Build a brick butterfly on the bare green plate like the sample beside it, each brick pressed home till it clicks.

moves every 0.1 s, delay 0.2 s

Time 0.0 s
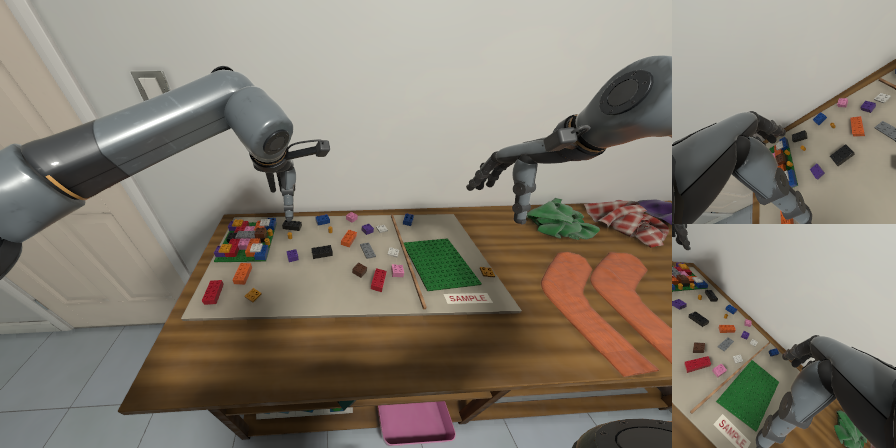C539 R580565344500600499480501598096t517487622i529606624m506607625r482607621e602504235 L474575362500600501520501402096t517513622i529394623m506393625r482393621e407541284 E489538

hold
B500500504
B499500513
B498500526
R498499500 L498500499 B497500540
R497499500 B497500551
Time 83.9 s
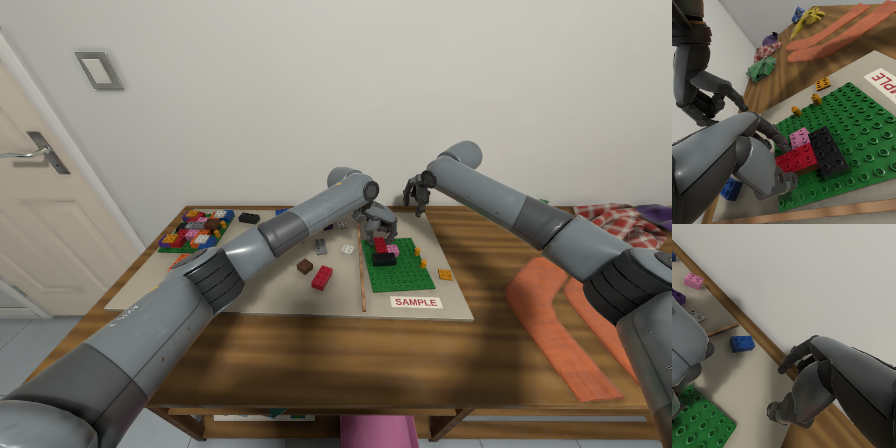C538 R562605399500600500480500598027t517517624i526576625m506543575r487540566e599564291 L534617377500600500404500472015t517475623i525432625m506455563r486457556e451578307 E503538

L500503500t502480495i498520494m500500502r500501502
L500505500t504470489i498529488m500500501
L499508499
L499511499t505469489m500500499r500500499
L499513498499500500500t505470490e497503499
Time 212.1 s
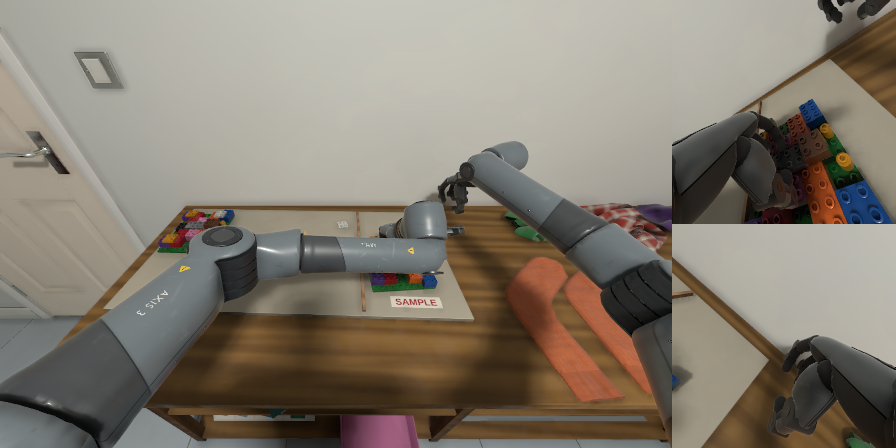C538 R590605400500600500491500600022t517520608i526573609m506544575r487540566e603566287 L542618363502600501525500403016t517476608i526433609m506455564r486457557e461568308 E503538

L500490500i500498500m500501503r500501503
L500482500i500499500m500501507r500502506
L500477500m500501507r500503507
L499479500m500500506r500501506
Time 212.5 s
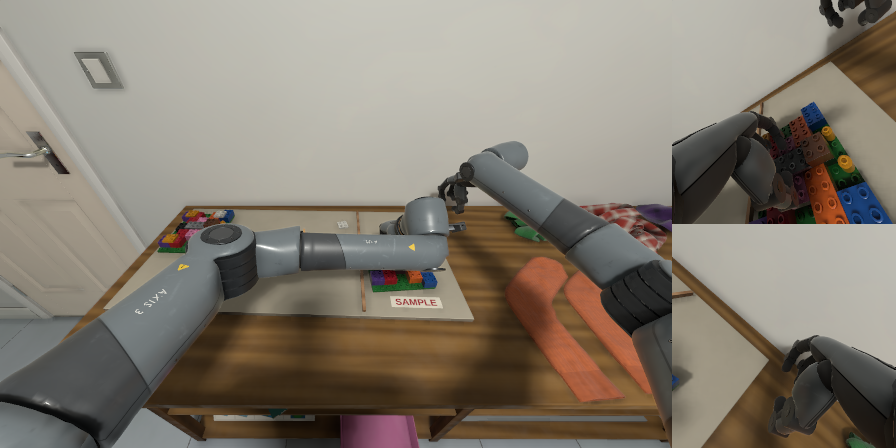C538 R590605400500600500491500600022t517520608i526573609m506544575r487540566e603566287 L542615363501600501525500403019t517478608i526430609m506456565r487458558e461567308 E503538

L499485500t500503500i500497500m500500505r500500504
L500493500t501508501i501492500r500500503
Lt500513508i501487508
Lt500512509i500491507r500500501
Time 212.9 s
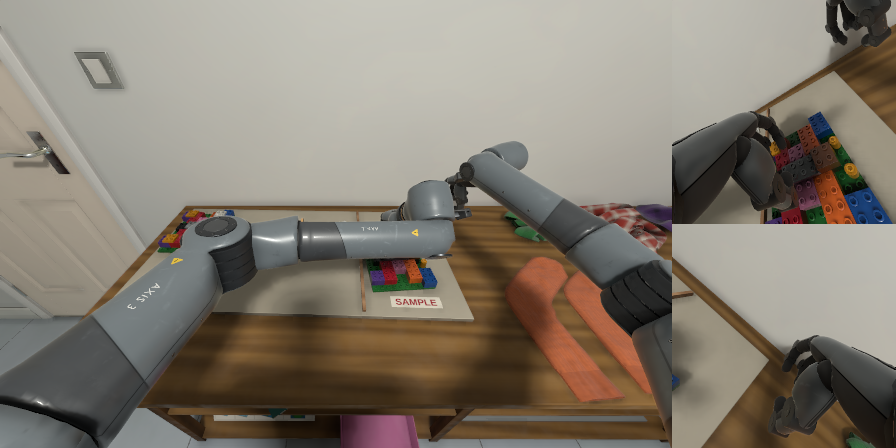C538 R590605400500600500491500600022t517520608i526573609m506544575r487540566e603566288 L542607363502600501525500403021t517479608i526428609m506457573r487460565e460564309 E503538

Li500495506
Lt500503503i500497503
hold
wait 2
L499500503502500501500
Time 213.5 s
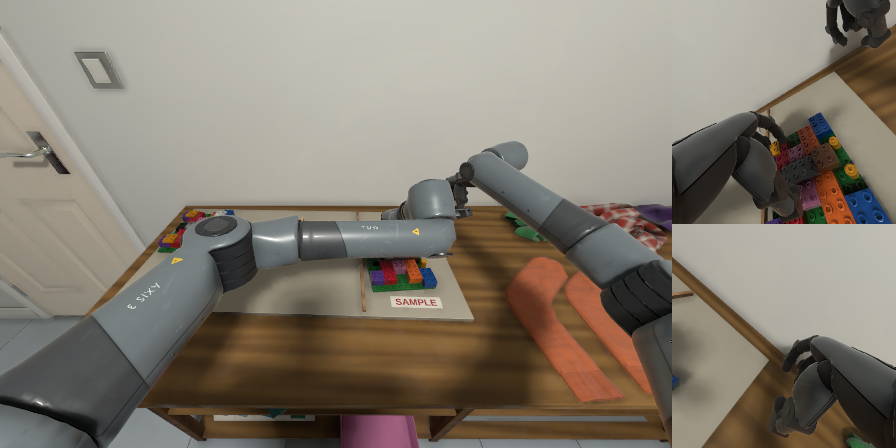C538 R590605400500600500491500600022t517520608i526573609m506544575r487540566e603566287 L542607363501600501525500403041t517493617i527415618m506457575r487460567e461564309 E503538

L499499507504500501500
L498499511507500502500
L498500513508500502500
L498501514508500502500e502497500
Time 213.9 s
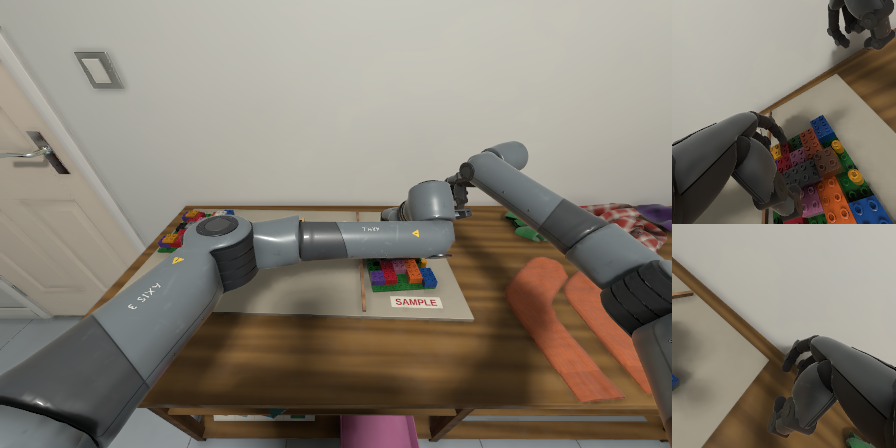C538 R590605400500600500491500600022t517520608i526573609m506544575r487540566e603566288 L542607364501600503525503403040t517492617i527415619m506457575r487460567e461564309 E503538

L498501513508500503500e504496500
L499505509506500502500e502501499
L500510504503500500500e500505499
L499511502501500500500e499505499
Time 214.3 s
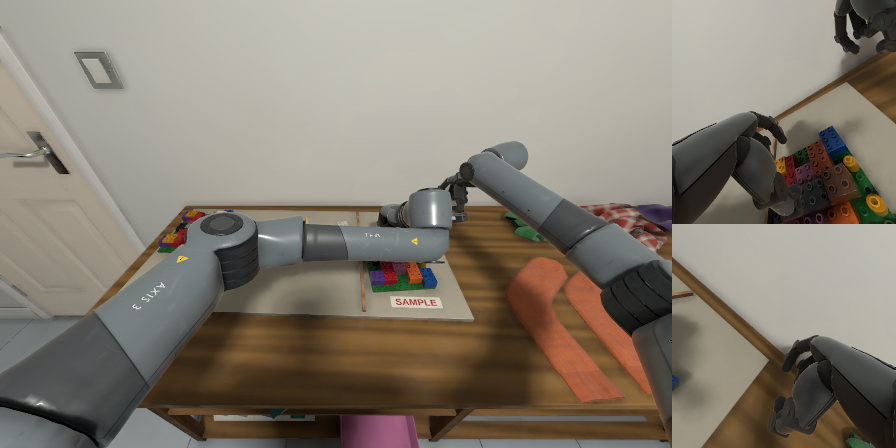C538 R590605400500600500491500600022t517520608i526573609m506544575r487540566e603566287 L541607371496599516524517404040t517492617i527415619m506457575r487460567e462563308 E503538

L499510501e499504499
L500509500
L501507499
L500506499
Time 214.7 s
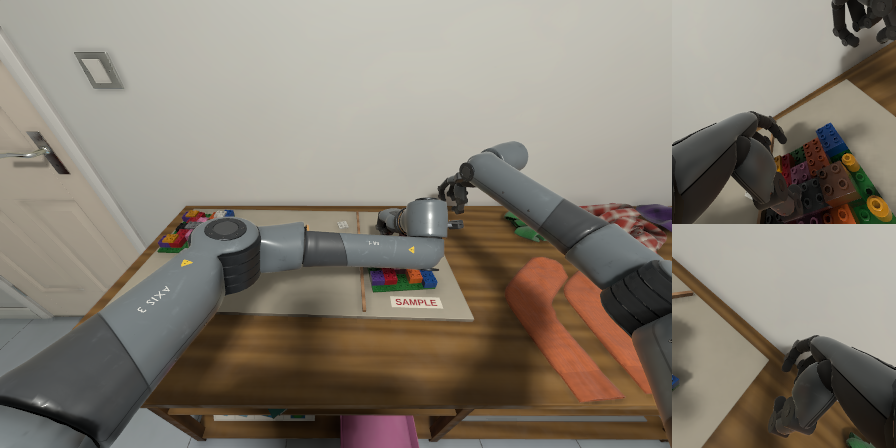C538 R590605400500600500491500600022t517520608i526573609m506544575r487540566e603566287 L541612372496598518524518405040t517492617i527415619m506457575r487460567e462564308 E503538

L500507499
L500509500
L500511500t501503501
L499513500
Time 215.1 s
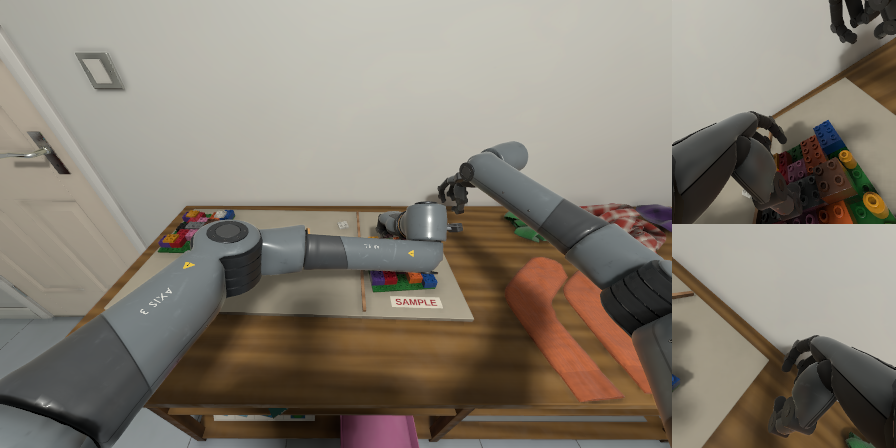C538 R590605400500600500491500600022t517520608i526573609m506544575r487540566e603566288 L541613372496598518524518405038t516490616i527415619m506457575r487460567e463566308 E503538

L499514501
L499515501t502506502
hold
L499510502t502507503
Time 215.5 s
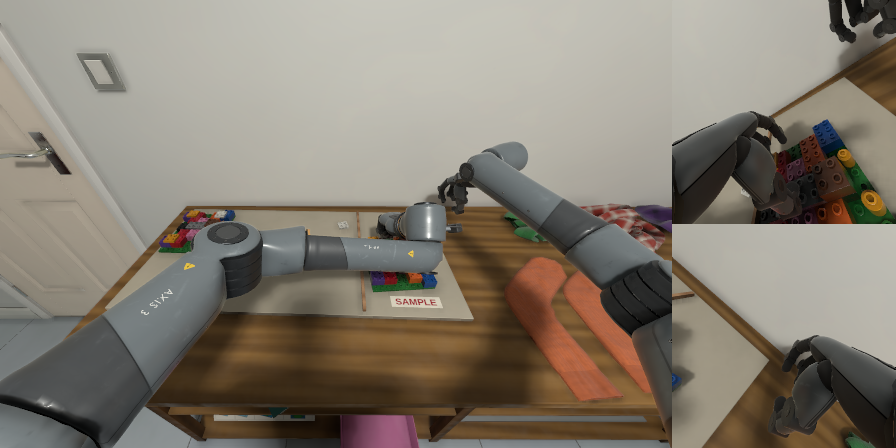C538 R590604401500600500491500600022t517520608i526573609m506544575r487540566e603566288 L541614372497598518524518405037t516489616i527415619m506457575r487460567e463566309 E503538

L500505502t502508503
L500499501
L500494500t502508502
L501486499
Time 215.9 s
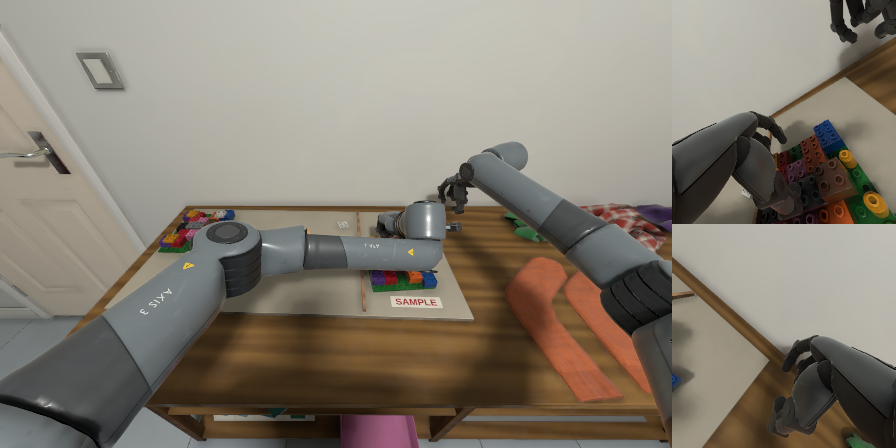C538 R590605401500600500491500600022t517520608i526573609m506544575r487540566e603566288 L541613372497598517524517405038t517490617i527415619m506457575r487460567e463566308 E503538

L501481499t500505500e500490501
L500483500t499498499e499489501
L499490500t498495498
L499495500
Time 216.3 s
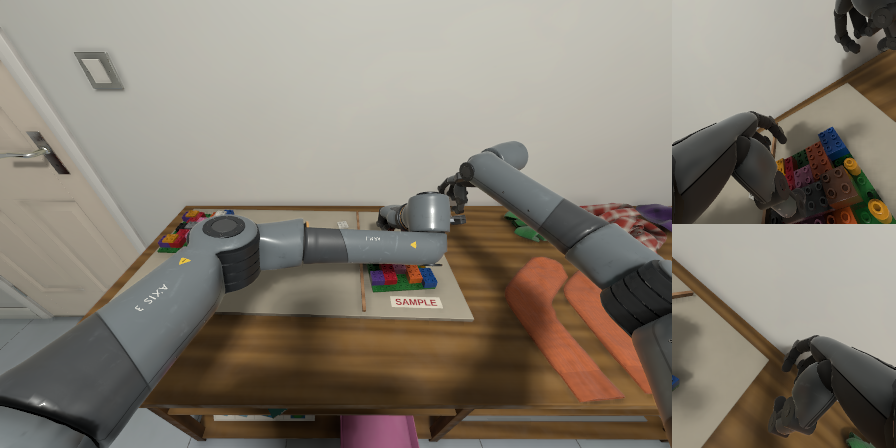C538 R590605400500600500491500600022t517520608i526573609m506544575r487540566e603566288 L541608372496598518524518405046t519498619i527415619m506457575r487460567e462564308 E503538

hold
L500499500
L500499500
hold
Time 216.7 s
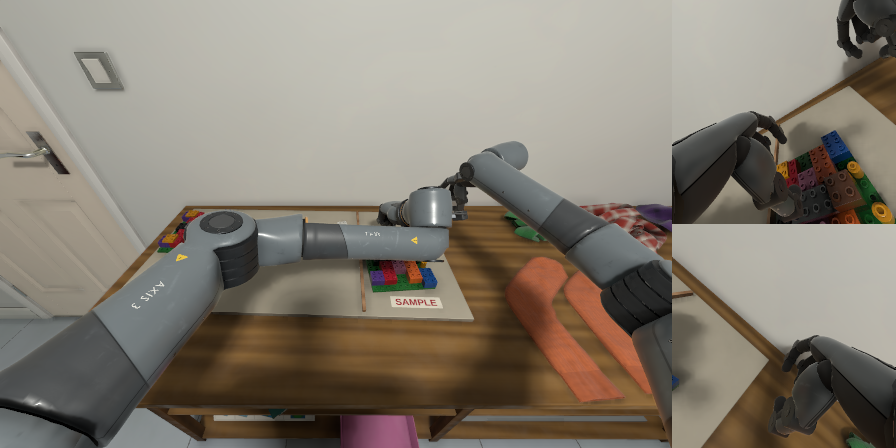C538 R590605400500600500491500600022t517520608i526573609m506544575r487540566e603566287 L541606372496598518524518405041t517493617i527415619m506457575r487460567e462562308 E503538

hold
R493501500 L493500499500501500500t500497496i500503496
R484501500501500500500 L484500496500502500500t500491491i499509491
R472502501 L473500494499504500500t500488491i499512491
R462503502 L463501492498505500500t500497500i500502500
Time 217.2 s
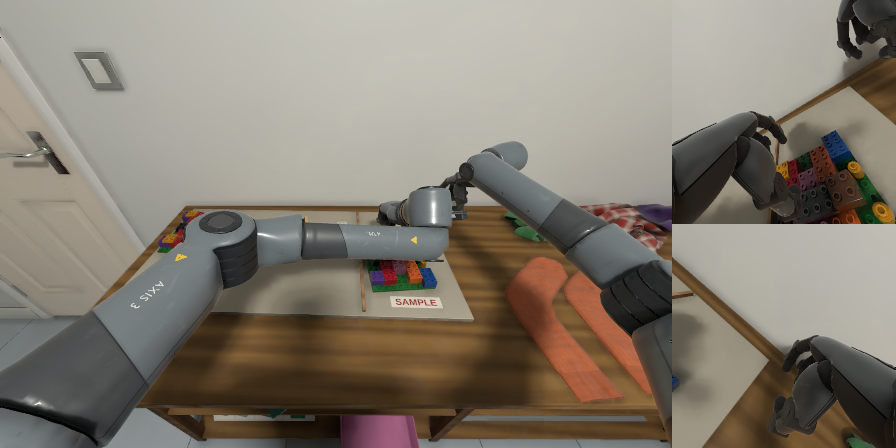C538 R589605400500600500491500600022t517520608i526573609m506544575r487540566e602566288 L540605372496598518524518405040t517492616i527416618m506457575r487460567e461562309 E503538

R453504502501500500500e489502509 L455501490498507499500t500501498i500499498e444499500
R447504502 L449501489498508500500t501497498i500502498e438496494
R445504502 L446500488497508500500t501496497i500500502r500500499
R445504503501500501500 L446500488497508500500t500500499i500500499r500500501
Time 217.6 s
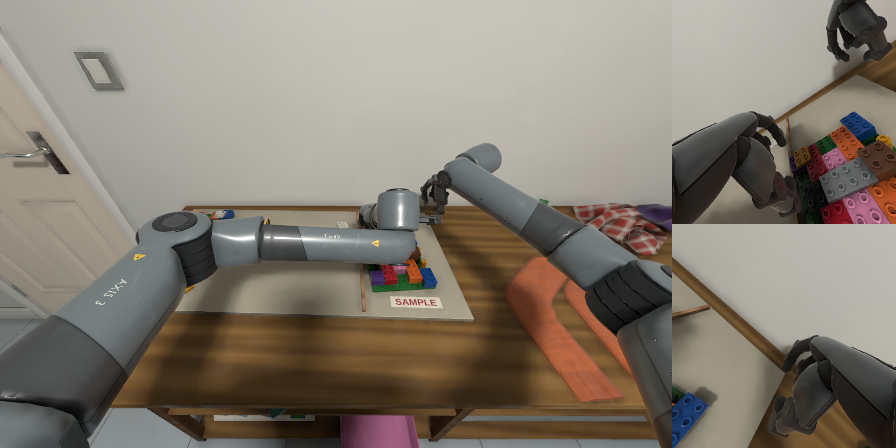C538 R574606401500600501491499600022t517520608i526573609m506544575r487540566e600568290 L525605368498599517516517403029t517485611i527423612m506457575r487460567e442562309 E503538

R445505503 L446501488497508500500t500499500i500502499r500500501
R445505502502500500500 L446501488497508500500t500496499i500507495m500500499r500500499e444492472
R445505502 L446500488498508500500t500499500i500499499m500500501r500500499e448489468
R445504502 L447500488498507500500i500501500e452486464
